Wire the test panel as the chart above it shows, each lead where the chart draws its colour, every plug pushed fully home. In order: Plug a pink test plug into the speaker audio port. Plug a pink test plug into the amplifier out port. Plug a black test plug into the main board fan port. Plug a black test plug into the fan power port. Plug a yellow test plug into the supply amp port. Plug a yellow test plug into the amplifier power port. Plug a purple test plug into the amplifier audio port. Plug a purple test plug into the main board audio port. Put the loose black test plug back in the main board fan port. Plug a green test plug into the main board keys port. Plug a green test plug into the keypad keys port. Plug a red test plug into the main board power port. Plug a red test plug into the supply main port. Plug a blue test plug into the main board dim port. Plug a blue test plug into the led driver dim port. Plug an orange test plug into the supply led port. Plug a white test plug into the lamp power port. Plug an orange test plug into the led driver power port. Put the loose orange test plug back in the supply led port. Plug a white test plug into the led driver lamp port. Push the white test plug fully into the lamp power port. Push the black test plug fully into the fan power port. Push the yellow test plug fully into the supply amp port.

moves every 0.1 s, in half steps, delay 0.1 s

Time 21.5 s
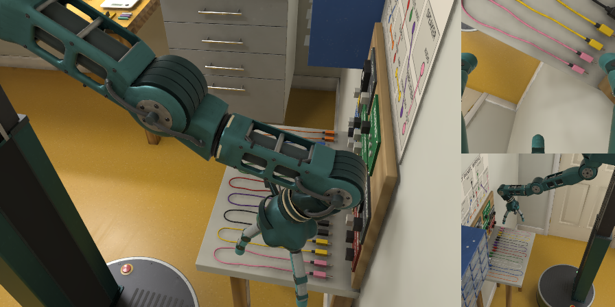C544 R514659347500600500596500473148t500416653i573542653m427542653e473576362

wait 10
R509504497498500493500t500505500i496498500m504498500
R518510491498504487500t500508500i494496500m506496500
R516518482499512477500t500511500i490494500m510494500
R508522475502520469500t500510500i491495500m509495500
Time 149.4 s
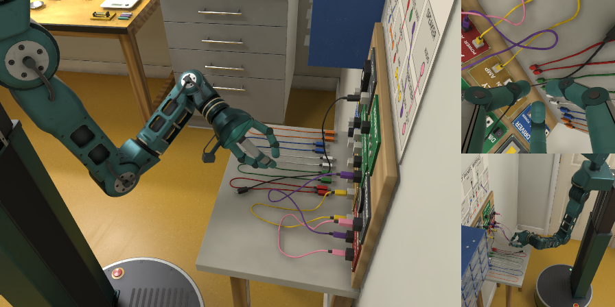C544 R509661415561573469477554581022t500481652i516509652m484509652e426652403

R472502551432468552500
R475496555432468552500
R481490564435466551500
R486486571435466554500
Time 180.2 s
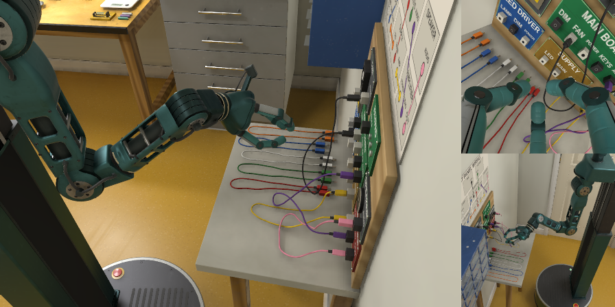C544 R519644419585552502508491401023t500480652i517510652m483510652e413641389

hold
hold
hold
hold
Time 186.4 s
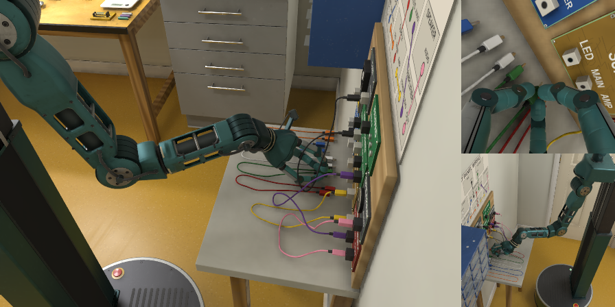C544 R543675416583553481506458410008t500486652i508504651m487507652e432638394

R494488501
R486478503
R473468505496500502500
R458462507493500503500
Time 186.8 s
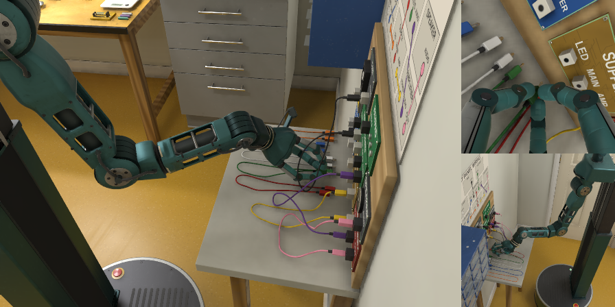C544 R540671416583553481507457410008t500487652i508505651m487507652e430639394

R443466509486500503500
R430474506480500506500
R429474496474500507500i499500500m505498498
R436468486473500509500t500504498i498499499m506497497
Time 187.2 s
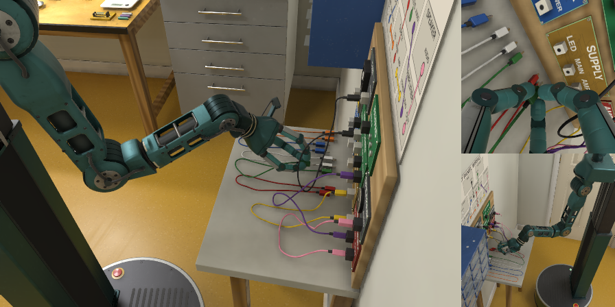C544 R526664417581553474509445417008t500487652i508505651m488507652e422640393

R447456476470500510500t500505498m506497497
R458446466470498510500i497499498m507496497
R474438458471498508500
R489436453471500508500
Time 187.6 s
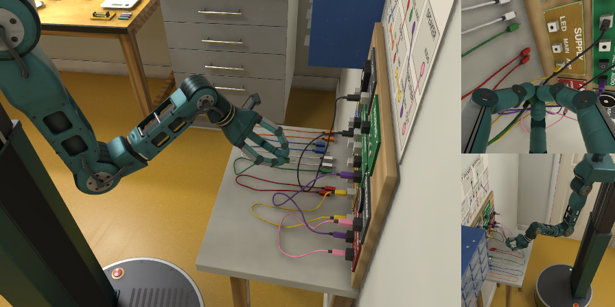C544 R517655411578552465514432428006t500487652i506503649m488507652e420641393

R509436451476500508500m506497497
R525440452481500507500
R545452455488500504500
R558468461i501501501m505497497
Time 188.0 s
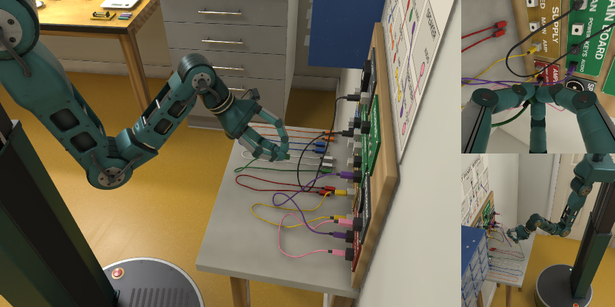C544 R519642401576550458518422440005t500487652i505503649m488507652e431639396

R568488474497502501500t500503499i503502502m503498498
R577502487
R575510498i502501501
R567512502
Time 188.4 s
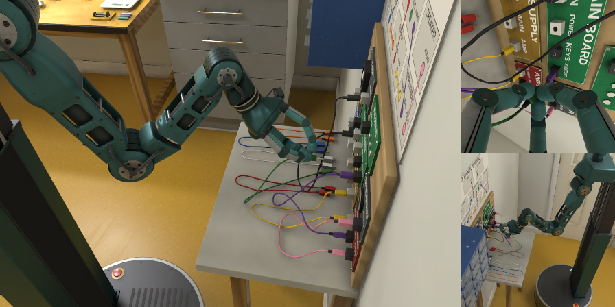C544 R534640396575549457518421441008t500486652i507504650m488507652e443635397

R547510501t500504498i499500499m505498498
R528504501t500505498i498499499m505497498
R512500500t500504498i499500500
R503500499t500503499i500500501m504498499
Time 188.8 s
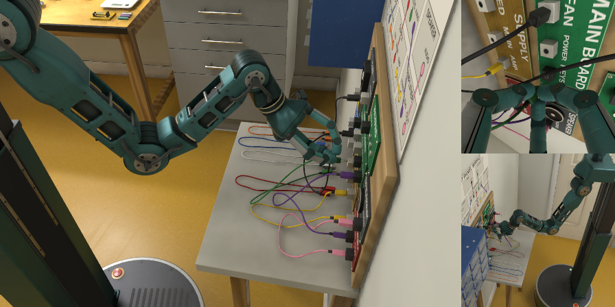C544 R543642396575549456517421441007t500487652i506504650m488507652e448632397

hold
Rm504498498
Rt500504499
hold
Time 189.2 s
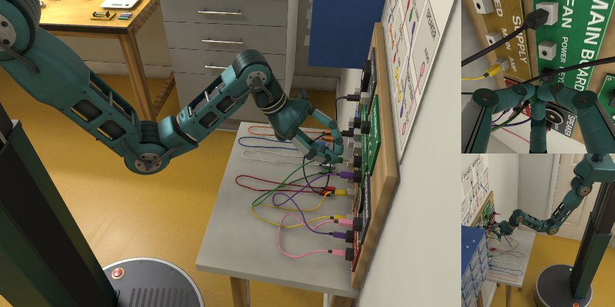C544 R543642396576549457517421441008t500486653i507504651m488507652e447633397

hold
hold
hold
R504500500
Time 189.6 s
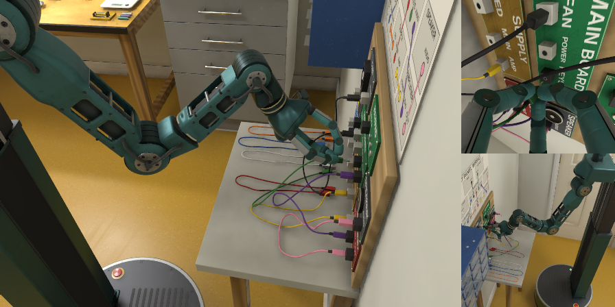C544 R543642396576549457518421441007t500487653i507504651m487507652e447633397

R510498499
R510498499
R510498499
R508500498
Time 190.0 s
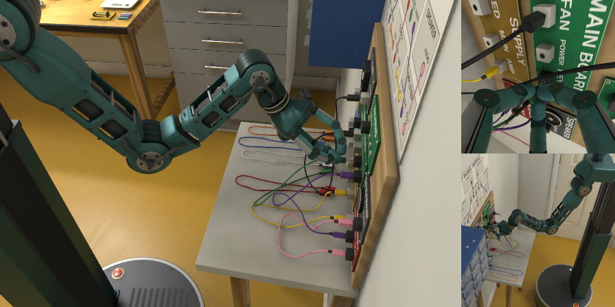C544 R545641396575549457518421441007t500487653i507504651m487507652e449632397

R508500498
hold
hold
hold
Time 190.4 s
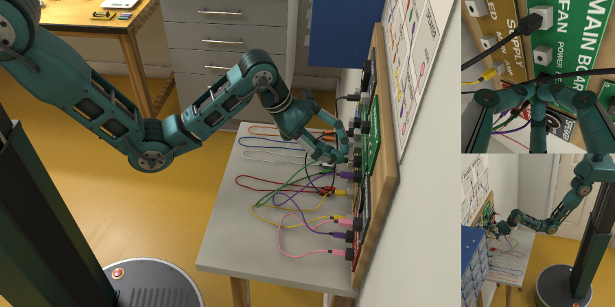C544 R546641396576549457518421441007t500487653i507504651m488507652e450631397

R506500499t500507497i496498498m508495497
R509500496t500508496i495497497m510494495
R512500496t500509495i493496496m512493494
R515500495t500511495i493496496m513492493
R514500497t500512494i493496495m515491491
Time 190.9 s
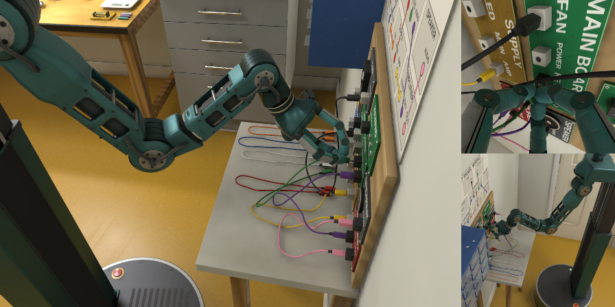C544 R547641396575549457518421441003t500488652i503502648m488507652e451631397

R517500496t500513493i493496494m516490490
R519500496t500514492i493496494m518490489
R520500494i493496495
R519500496
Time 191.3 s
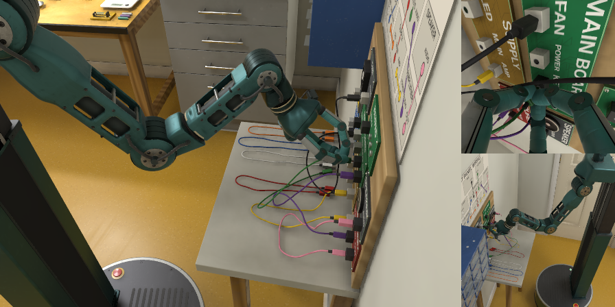C544 R548641396575550457518421441000t500488652i500500646m489507651e452630397

hold
hold
R520502494
R524504492
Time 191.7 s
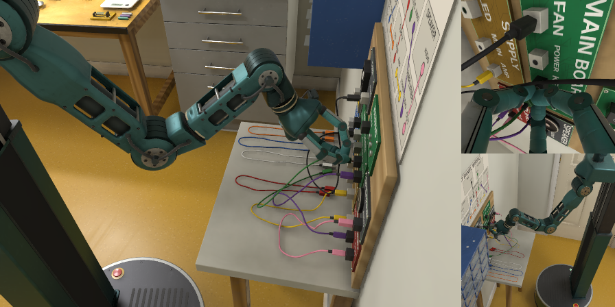C544 R549641395575550457518421441000t500488652i500500646m489507651e452630397

R524504492
hold
hold
hold
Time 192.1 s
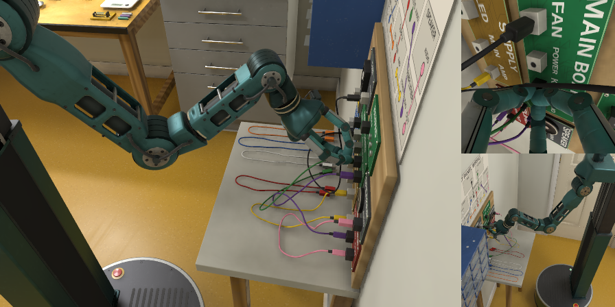C544 R550641395575550457518421441000t500488652i500500646m489507651e453630397

hold
hold
hold
R512502496
R509502496t500514493i494497496m517490490
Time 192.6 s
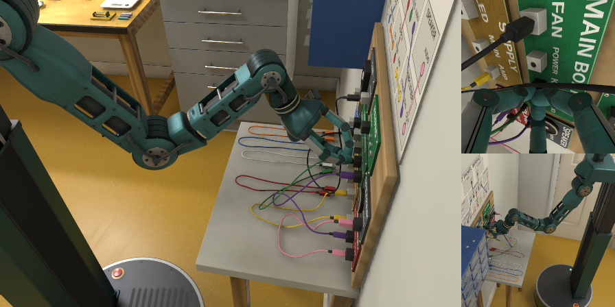C544 R550641395575550457518421441000t500488652i500500646m489507651e453630397

R507502497t500510495i498499499m513493493
R500500500t500502498i507504503m504498498
R493496503t500494501i516509506m495503501
R483490508t500497501i513508506m498501501
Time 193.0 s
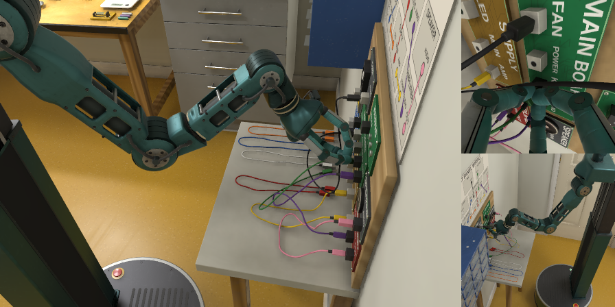C544 R549641395575549457517421441011t500484652i509505650m487508652e452630397

R463482517t500494501i512507504m494503501
R446480525t500496500m496502500
R432484528
R423494529m499500500
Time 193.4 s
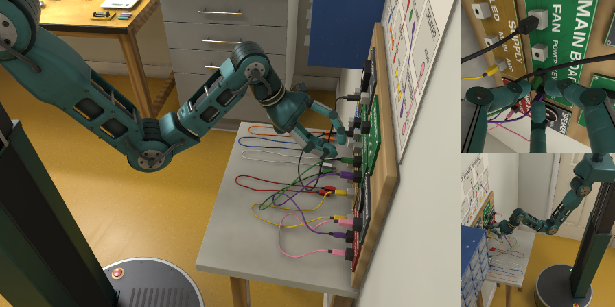C544 R539638400576549457518421441023t500480653i517510653m483510652e446633399

R420504530504500500500
R421514531511500497500
R433528536526502493500
R446544541538502488500
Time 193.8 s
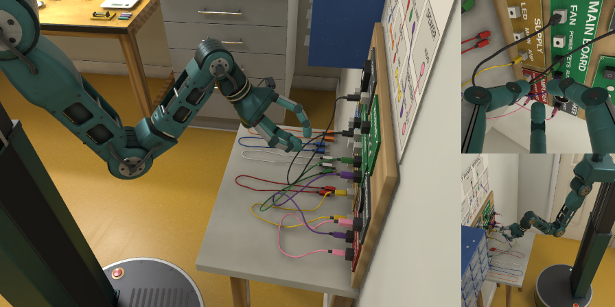C544 R523640407577551462516427434024t500480653i517510653m483510653e433638397

R459556543547504485500
R467558541553502484500
R478546531544502487500
R486532519530500490500
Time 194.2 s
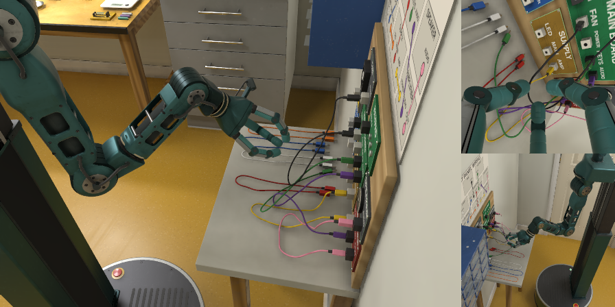C544 R515652416581554477507452413024t500480653i517510653m483510653e415641390

R493518512515500495500
hold
R502500501
hold
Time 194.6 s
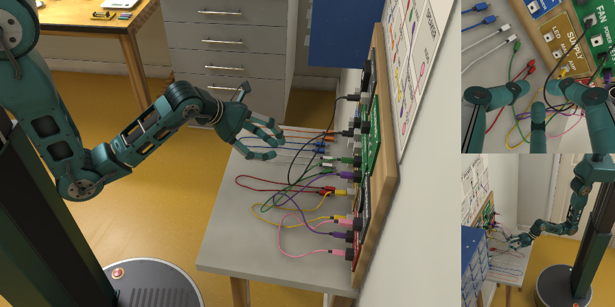C544 R515654417582553481506458410024t500480653i517510653m483510653e412641389

R500500500500498500500t500501499i498499499m501499499
R496508502500492500500t500501500i499500500m501500500
R495518504500484500500
R506534506498472499500
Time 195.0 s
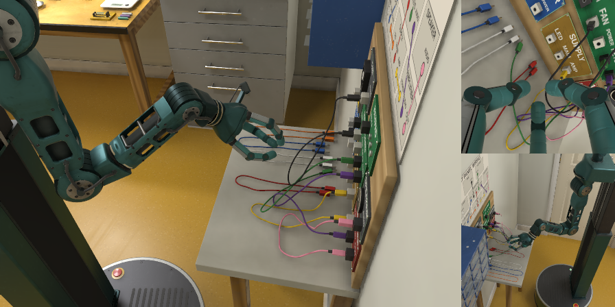C544 R514656418584553488514458411022t500481652i517510653m483510652e411641388

R523544505500462500500
R549546500500458500500
R570544497500462500500
R576542496500472500500
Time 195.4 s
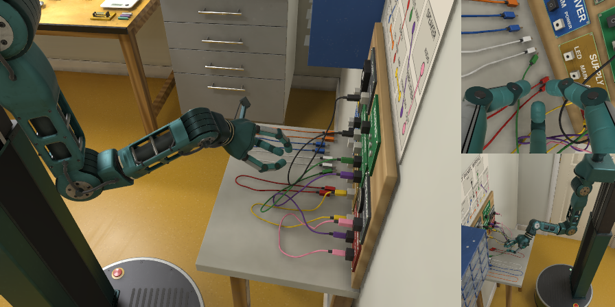C544 R523665419584553509536457417022t500481653i517510653m483510653e417641389

R568538498500482500500
R551536501
R537532505
R525524506500500500500
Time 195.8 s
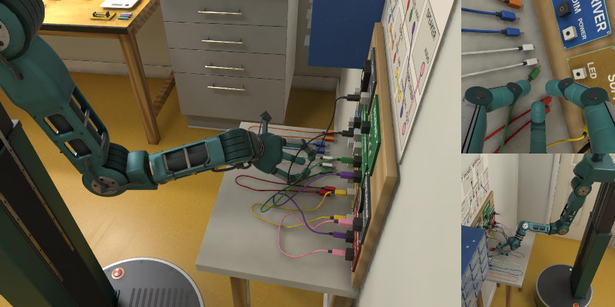C544 R535673419583553516542457420022t500481653i517510653m483510653e429639390

R517516503
R509510501
hold
hold
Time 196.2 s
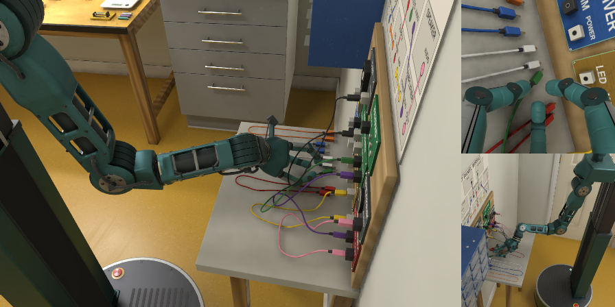C544 R538675420583553516542457420022t500481653i517510653m483510653e431639390

hold
hold
R503498499500490504500t500501500
R507496500497480508500i499499500
R514492497496470510500t500504499i494497498m505497498
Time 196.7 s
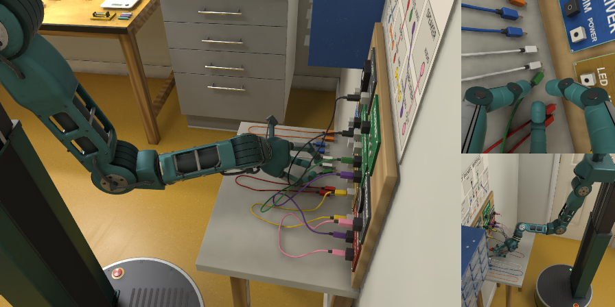C544 R538675420579556523552458425021t500482652i516509653m484509653e434638390

R518492497496466514500t500501500i499499500m501499500
R528492501497472512500
R537496505497482508500
R536504506
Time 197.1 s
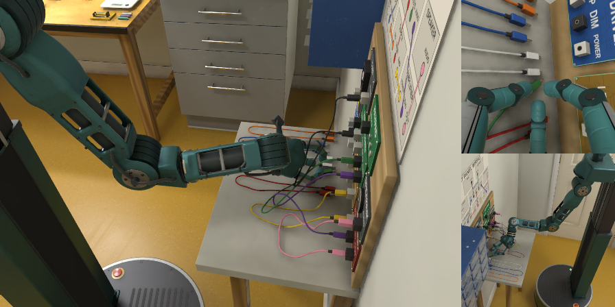C544 R543674421571561535566461436018t500483652i515508653m485509652e448633389

R527512505
R516520505
R506524502500500500500
R502522501
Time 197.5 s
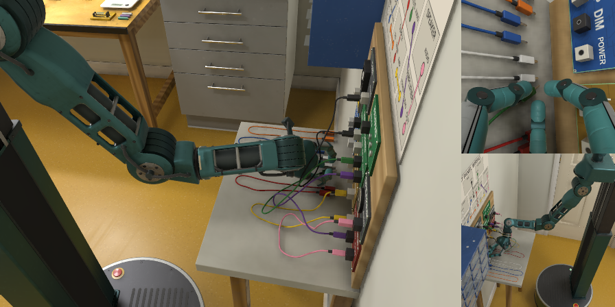C544 R547678422570562536567461437018t500483652i515509653m485509652e453630389

R500516500t500503500i497498500m502499500
R500510500t500502499i496498498m503498499
R497508501t500505498i493496496m506497497
R497508501t500505498i493496496m507496497
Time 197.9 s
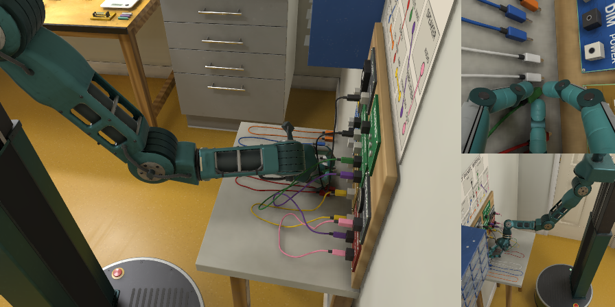C544 R547680422570562536567461437012t500485652i511506651m488507652e453630389

R497510501
Rm505497498
hold
hold
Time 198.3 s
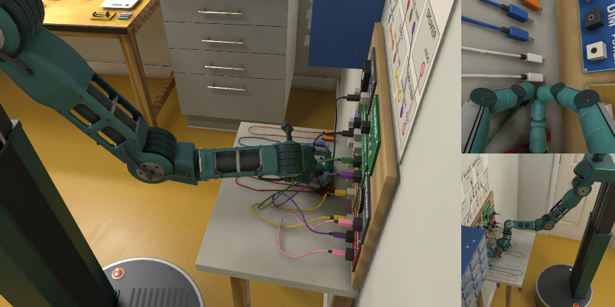C544 R547680422570561536567460437007t500486651i506504649m488507651e453630389

R497500501t500505498i498499499m507496496
R496490500t500510495i491495495m514492492
R494478498t500515492i486492491m519489488
R492464497t500510495i494497497m513493493
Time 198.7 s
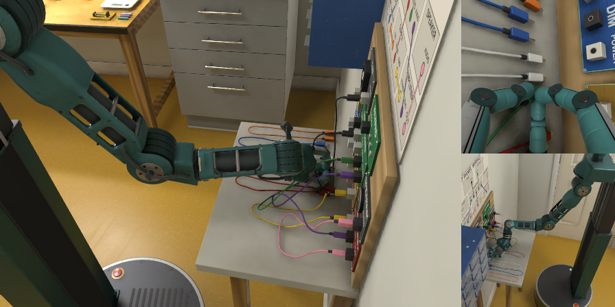C544 R546677422570562536567461437001t500487651i500500646m489506651e452631389

R489462498t500506497i503502502m507496496
R492462497t500507497i501501501m509495495
R494472498t500506498i503502502m508496496
R496480500
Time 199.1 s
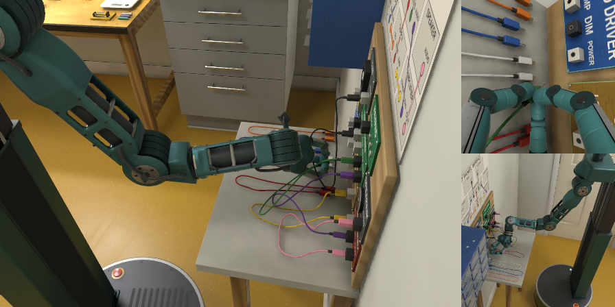C544 R545671421570562536567461437003t500486652i502501647m489507651e450632389

R497490501t500506497i501501501
hold
R500498500
hold
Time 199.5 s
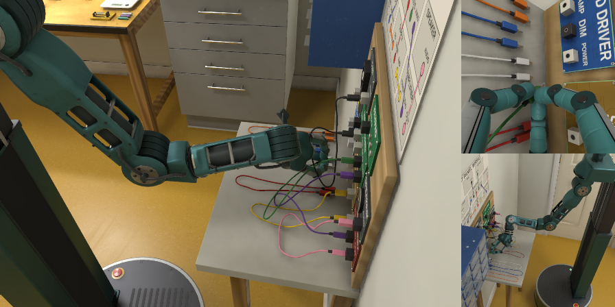C544 R544670421570562536567461437004t500486652i503502648m489507651e450632389

R498498499
R490494501
R476488504500502500500
R454480506503508499500
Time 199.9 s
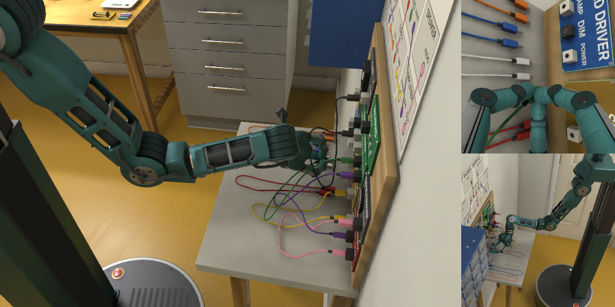C544 R542668421570562536567461437004t500486652i503502648m489507651e447633389

R433474505504514500500
R423466499507520500500t500508497i498499499m510494495
R423460494508526498500t500510496i496498498m512493494
R432450488510530499500t500511495i494497496m514492492
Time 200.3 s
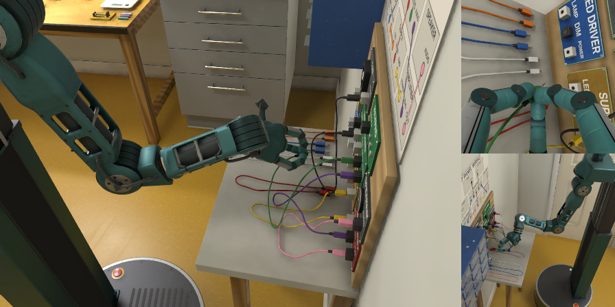C544 R525660421576560526554464424003t500487652i502501647m489506652e430639389

R446438480510532499500t500513493i493496495m516491490
R461426475510532499500t500514492i492495494m518490488
R473420471510530499500t500516491i491495493m520489486
R485420464510530499500
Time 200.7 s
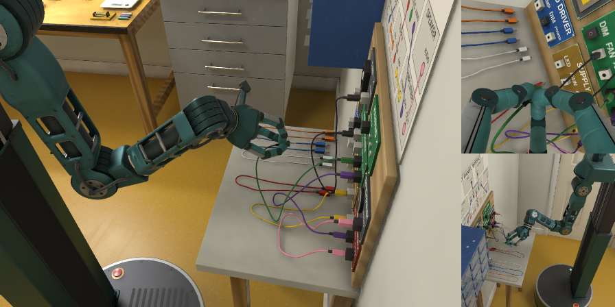C544 R517644415580558512535471411000t500487652i500500646m489506651e421641389

R495420459508528498500t500515492
R506420457507522500500
R516424456504516500500
R532430454503510499500
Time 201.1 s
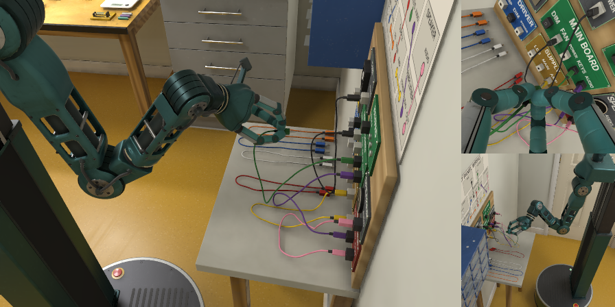C544 R518629406582558504522475406000t500487652i500500646m489506651e430639388

R545438455t500513493i495497496m517491489
R560452457500502500500t500510495i498499499m514492492
R571466462
R576480470
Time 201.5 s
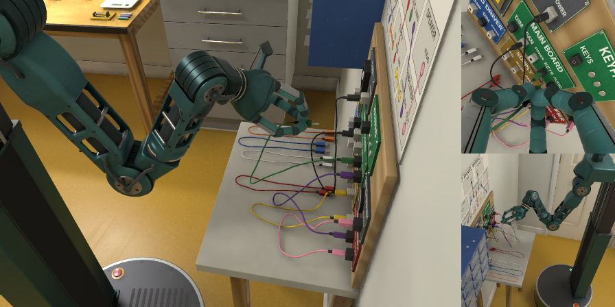C544 R530618397582558502520475405001t500487652i500500646m489506652e447633384

R572490477
R552496485t500512494i496497497m516491490
R531500491t500514492i494496495m518490488
R514500497t500512494i496498497m516491490
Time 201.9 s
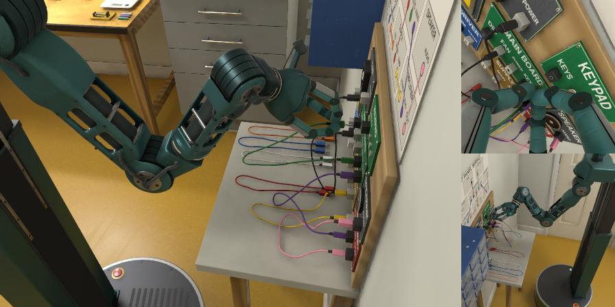C544 R542617393582558502520475405001t500487652i500500646m489506651e455629382

Rt500510495i498499499m514492492
R500500500
R500500500
Rt500508496i501500500m511494494
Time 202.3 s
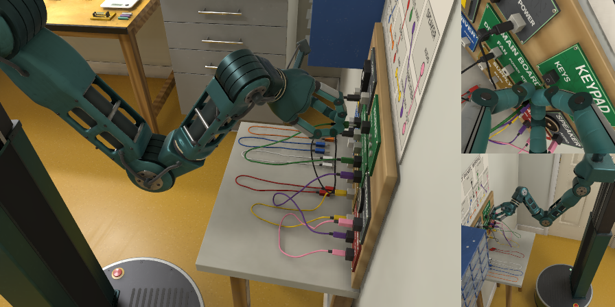C544 R542617393582558502520475405001t500487652i500500646m489506652e455629382

R506500499500506500500t500506497i503501501m509495495
R511498497500510500500
R511498497m509495495
R508500498t500507497
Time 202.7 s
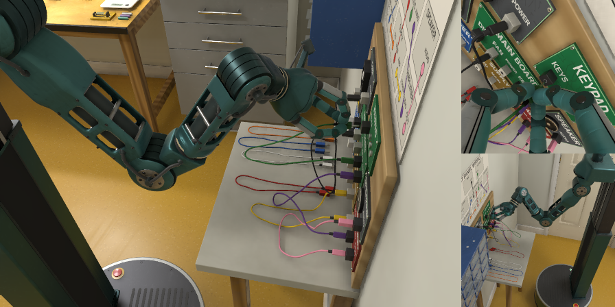C544 R544617393582558498516475404003t500486652i502501647m489506652e456628383

R508500498
R508500498
hold
R503500499
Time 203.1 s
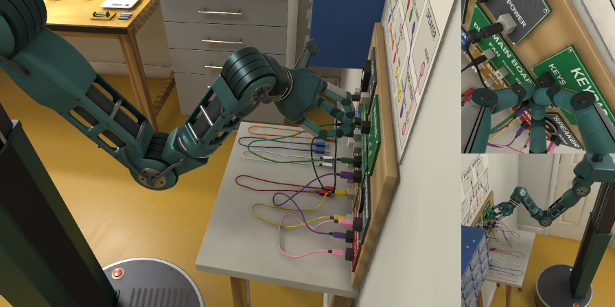C544 R545617393582558498516475405003t500486652i502501647m489506652e457628382

hold
hold
Rt500509496i498499499m511494494
Rt500511495i496498498m513493493
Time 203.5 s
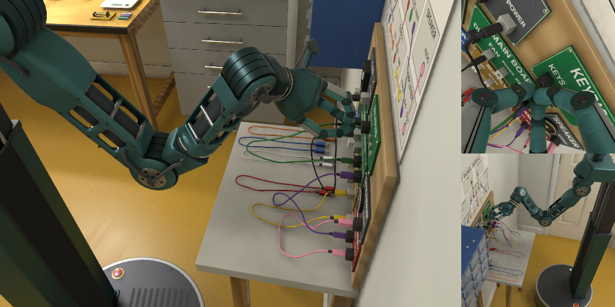C544 R545617393582558498516475405003t500487652i502501647m489506652e457628382

R503500499t500513493i493496496m516491490
R508500498t500514492i492495494m518490488
R511500497t500516491i491495493m520489486
R514502497t500515492m520489487
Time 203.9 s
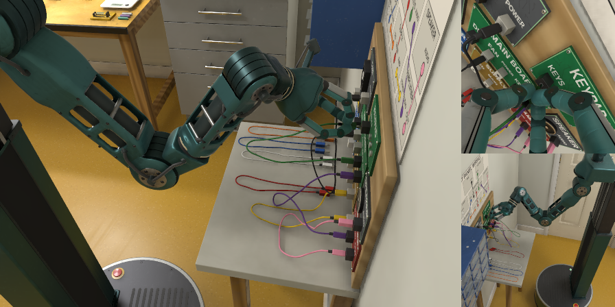C544 R546617392582558498516475405000t500487651i500500646m489506651e457627382

R514502497
R517500496
R519500496
R522502495
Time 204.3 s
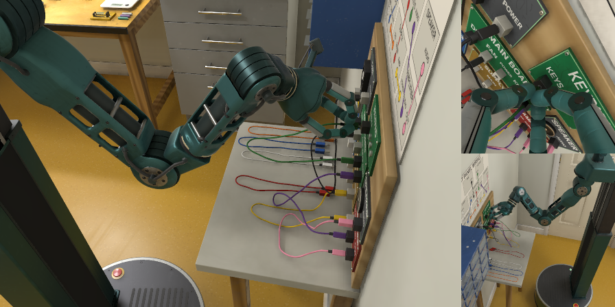C544 R547617392581558499516475405001t500487651i499500645m489506651e458627382

R522502495
R522502495
hold
hold
